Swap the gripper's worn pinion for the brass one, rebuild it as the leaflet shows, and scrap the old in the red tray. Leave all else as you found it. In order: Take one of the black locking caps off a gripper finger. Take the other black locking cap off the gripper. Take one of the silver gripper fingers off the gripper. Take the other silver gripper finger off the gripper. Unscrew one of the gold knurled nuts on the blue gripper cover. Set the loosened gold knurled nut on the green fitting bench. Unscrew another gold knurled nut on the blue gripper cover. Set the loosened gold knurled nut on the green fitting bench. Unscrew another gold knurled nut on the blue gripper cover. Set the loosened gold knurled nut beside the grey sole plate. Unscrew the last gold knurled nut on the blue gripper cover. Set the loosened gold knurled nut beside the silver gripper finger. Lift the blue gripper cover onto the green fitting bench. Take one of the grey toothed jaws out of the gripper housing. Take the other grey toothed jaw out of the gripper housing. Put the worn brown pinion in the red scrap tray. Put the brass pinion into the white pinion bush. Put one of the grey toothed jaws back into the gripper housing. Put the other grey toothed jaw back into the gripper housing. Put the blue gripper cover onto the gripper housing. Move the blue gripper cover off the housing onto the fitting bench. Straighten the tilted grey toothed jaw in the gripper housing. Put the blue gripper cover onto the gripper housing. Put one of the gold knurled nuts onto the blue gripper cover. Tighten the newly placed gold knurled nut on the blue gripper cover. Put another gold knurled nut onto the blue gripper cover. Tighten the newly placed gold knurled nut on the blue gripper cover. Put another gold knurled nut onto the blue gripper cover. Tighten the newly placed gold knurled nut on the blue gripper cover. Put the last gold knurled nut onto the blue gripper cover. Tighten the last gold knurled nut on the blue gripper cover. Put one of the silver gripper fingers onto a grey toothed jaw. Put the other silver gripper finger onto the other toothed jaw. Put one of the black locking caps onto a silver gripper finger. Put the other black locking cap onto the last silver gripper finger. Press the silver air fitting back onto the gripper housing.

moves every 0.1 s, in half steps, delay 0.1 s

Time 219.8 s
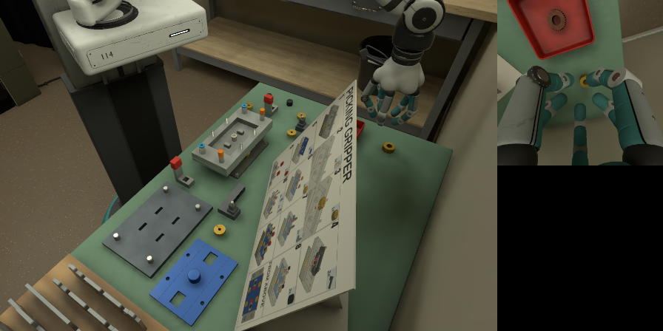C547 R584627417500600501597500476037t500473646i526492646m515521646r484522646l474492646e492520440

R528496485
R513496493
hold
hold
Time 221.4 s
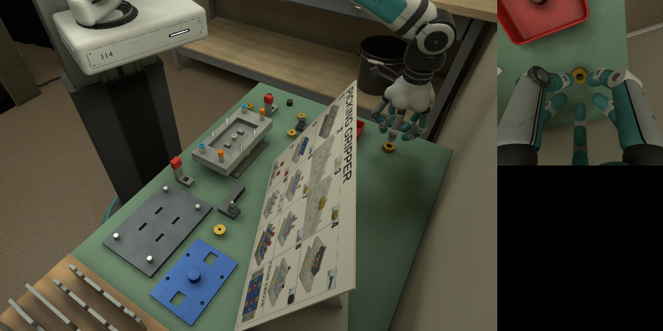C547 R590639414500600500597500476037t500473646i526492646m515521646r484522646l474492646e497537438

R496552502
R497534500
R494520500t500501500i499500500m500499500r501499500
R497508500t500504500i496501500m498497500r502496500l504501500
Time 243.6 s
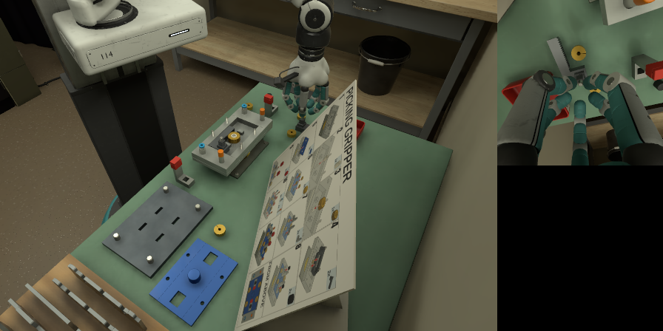C547 R535635436500600500524500597025t500479646i520494647m512516646r488517646l480494647e473492448

R499532501500504500500
R497542503
R496536502
R497522500t500501500i498501500m499499500r501499500l502500500
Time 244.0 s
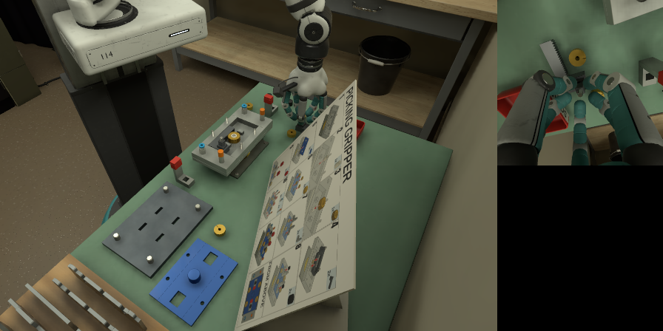C547 R535643436499600500526500597025t500479646i520494647m512516646r488517646l480494647e477496447

Rt500504500i495502500m497496500r503497500l505501500
R497500500t500504500i495502500
Rt500504500i494502500m497496500r503496500l505502500
Rt500504500i494502500m497496500r503496500l505502500
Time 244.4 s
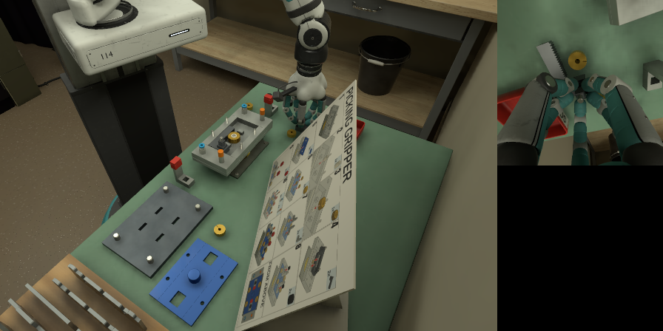C547 R535645436500600500526500597019t500482646i516495647m510514647r490515647l483495647e479498447

Rt500504500i494502499m497496500r503496500l505502500
Rt500504500i499500499m500500499r503496500l505502500
Rt500505500m501501499r500499499l501500499
Rt500503500r500500499
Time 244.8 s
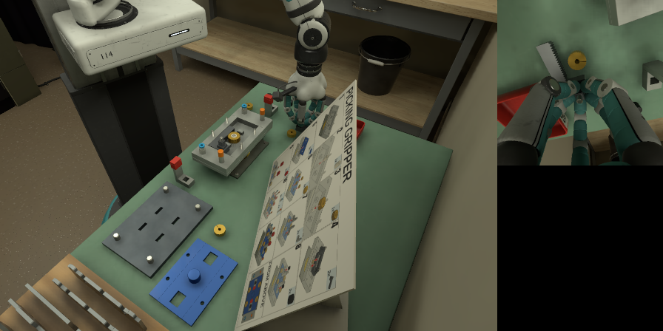C547 R535645436500600500526500597012t500487647i514496648m509512647r492511647l487496648e479498447

Rt500509495i483505491m490487492r508488492l515505491
Rt500517487i471509480m483476482r516477481l528509480
Rt500524481i464512470m478470472r521469470l536511470
Rt500518487i471510478m483477481r518476479l529510478
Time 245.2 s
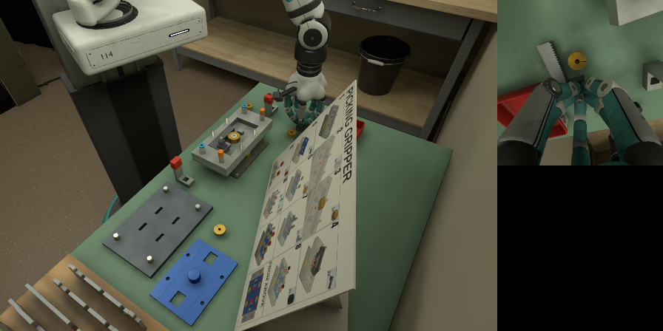C547 R535645436500600500526500597007t500489646i512496647m507509645r492510646l488496647e479498447

Rt500516489i473509480m485483485r516478481l527510480
hold
hold
R497484500
R496468499
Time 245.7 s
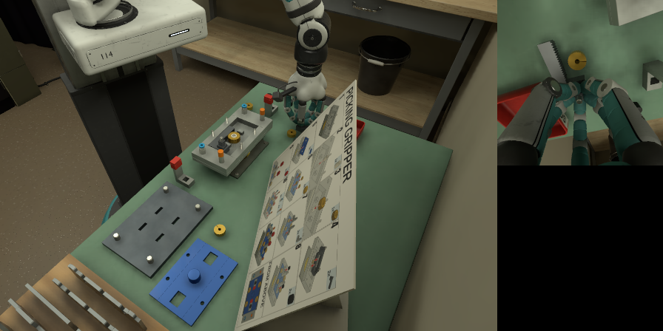C547 R535645436500600500526500597007t500489646i512496647m507508645r492510646l488496647e479498447

R486450498t500518488i470509478m483481482r518475478l530511477
R473434494t500521485i468510474m481478478r520473474l533511473
R457414487t500523483i465511470m479476475r521471471l535512470
R450412486500500503500l535512469
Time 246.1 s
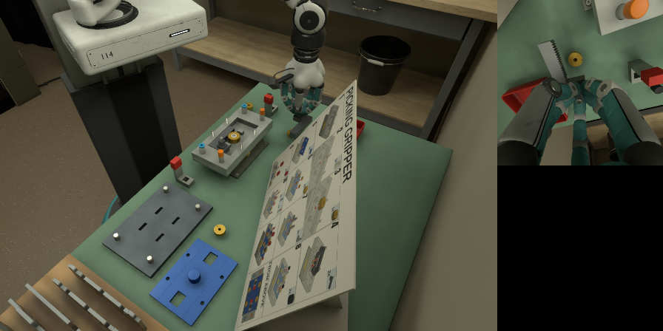C547 R532635435500600500526500597007t500489646i511496647m507508645r492510646l488496647e472491447

R479466496
R516528507500500500500
R531554510
R520538505
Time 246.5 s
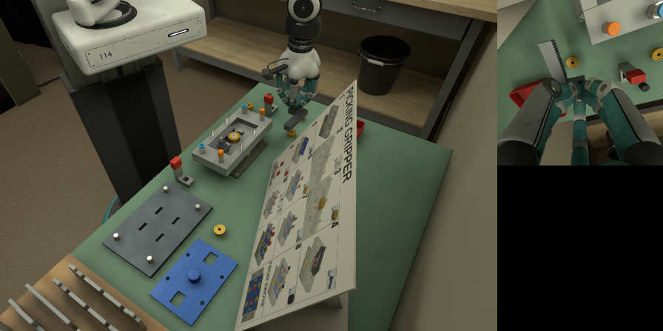C547 R529630435499600501526500597006t500489645i511496647m507508645r492510646l488496647e467486447

R483480495
R446422485500500500500i465510470m479477475r522471470l535513470
R424404478500500503500
R416416476
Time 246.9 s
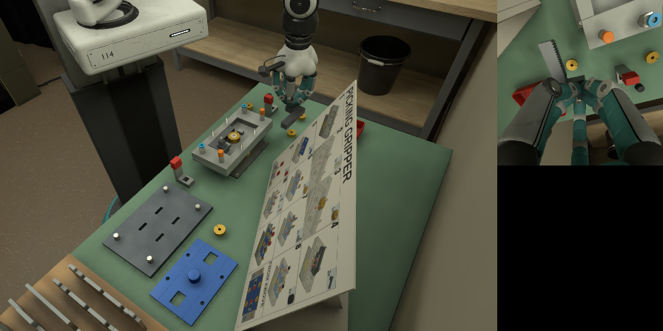C547 R526626433499600501526499597006t500489645i511496647m507508645r492510646l488496647e463484447

R409448472502500504500
R401482470502500507500
R414516474
R436538481
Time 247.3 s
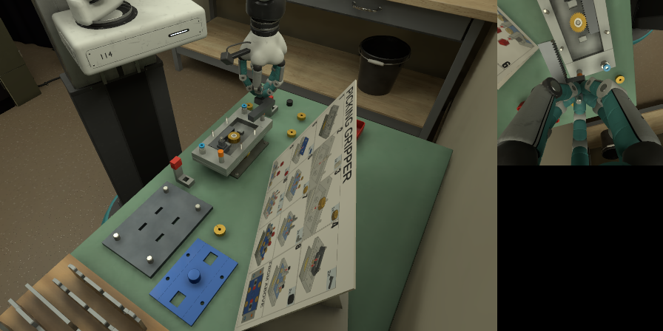C547 R506615427496600502526499596006t500489645i511496647m506508645r492510646l488496647e446475448

R459538489500500503500
R476526494
R489510498
Rt499522483i465509470r521471470l535513469
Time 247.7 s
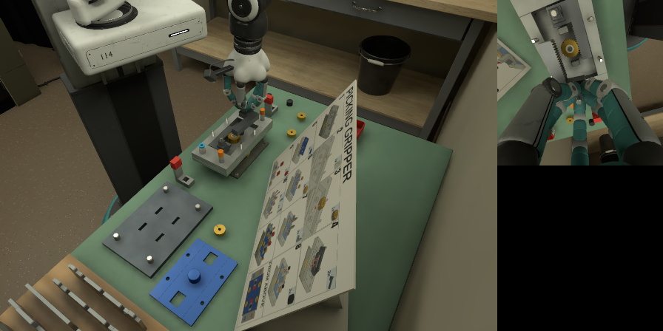C547 R496623424494600503526499596006t500489645i511496647m506508645r492510646l488496647e447476445

hold
hold
R496512499501498499500
R494524500504498498500t499522484m479478476
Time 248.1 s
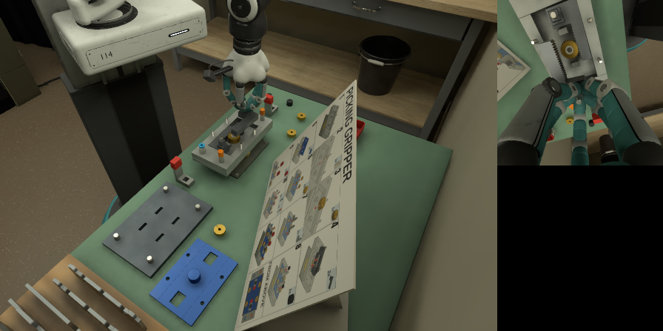C547 R496623424494600503526499597006t500490645i511496647m506508645r492510646l488496647e447476445

R494520500
R497510500
R497510500
R497512500
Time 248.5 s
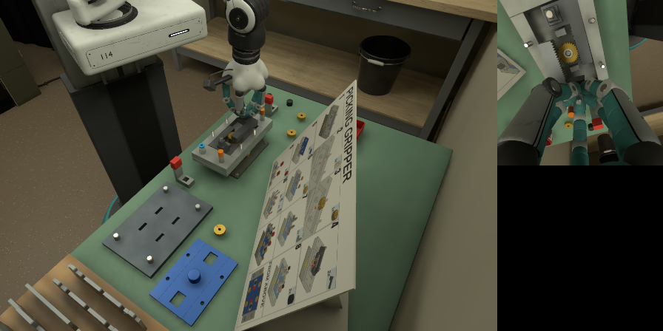C547 R496628424495600505525497597006t500490645i511496647m506508645r492510646l488496647e451478442

R497508500t499522484i465508471
R497504500t499522484
R500500500t499522484
R501498499500500497500t499522484
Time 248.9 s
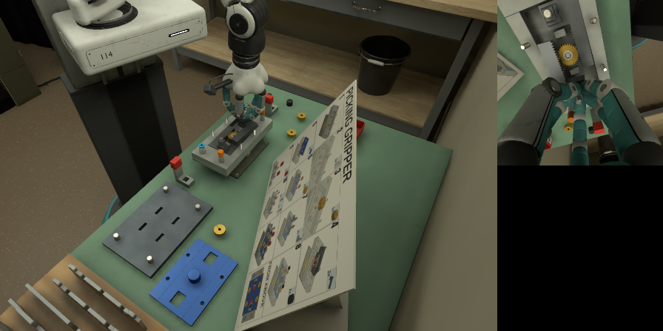C547 R496630424495600505525497597006t500490645i511496647m506508645r492510646l488496647e453479441

R501498499498500496500t499521484
R500500500496500493500t499521484r521470469l536513469
R497502500494500492500t499521484l536513468
R497504500495500490500t499521484i465508471m478479476l535512469
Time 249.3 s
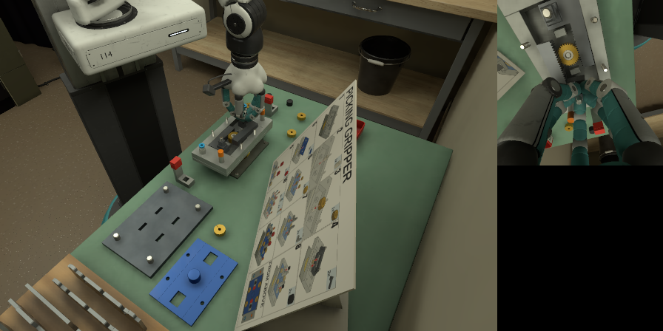C547 R496631424497600503525498597006t500490645i511496647m506508645r492510646l488496647e453479442

R497508500497500492500t499521484r521470470
R499508499496500493500t499521485
R499506499t499520485
Rt499521485l536512469
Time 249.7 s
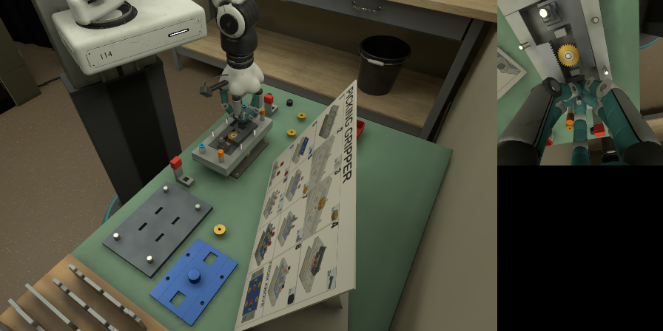C547 R495632424502600500525500597006t500490645i511496647m507508645r493510646l488496647e452478442

Rt498521485
Rt498521485r520469469
R499498499t498521485
R499504499t498521485i466508472
R499510499t499516489i473506480m484483483r516475478l529509478
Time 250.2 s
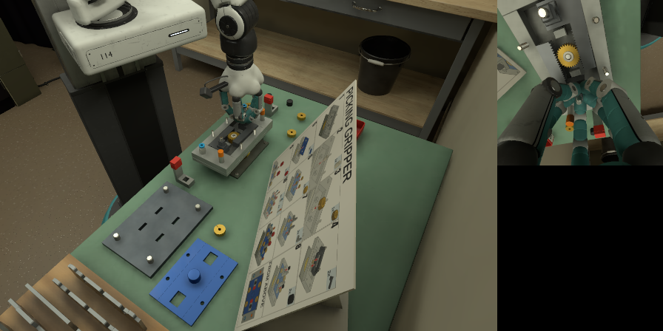C547 R495633424502600500525499597006t500490645i511496647m507508645r493510646l488496647e453479442

Rt500506496i490502494m494494495r506491494l511504494
Rt500500499i500501500m500501500r500501500l500501500
R497500500500500500500t500500499i501500500m500501500r499501500l499500500
Rt500500499m500501500
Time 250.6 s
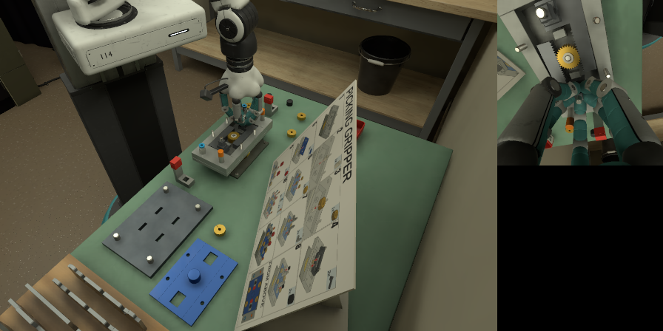C547 R495634424503600500525499597007t500489645i512496647m507508645r493510646l488496647e454479441

Rt500500499i501500500r500501500l499500500
R499500501t500498500i502499500m501502500r499502500l498500500
Rt500493501i507498500m503506500r496505500l493498499
Rt500491501i506498499m504508500
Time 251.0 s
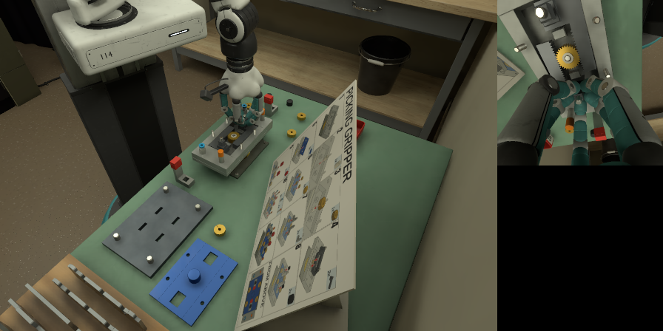C547 R495634424502600500525499597011t500487645i514495647m509510646r492513647l485495648e454479441

Rt500493501m503506501r497503500l496498499
Rt500498501i502500500
Ri501500500
hold
hold
